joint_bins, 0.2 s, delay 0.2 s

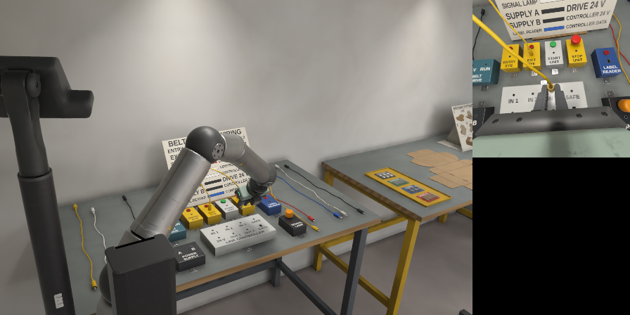R joints 74 37 6 91 46 47 -101, 371 -532 132, 61 0 -79, 0 -100 0, 13. Torso joints 515. Base. Camera -748 166 882, 79 -47 -39, -50 -87 3

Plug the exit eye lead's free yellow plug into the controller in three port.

129 131 129 128 130 125 125 0 128 128 128 128
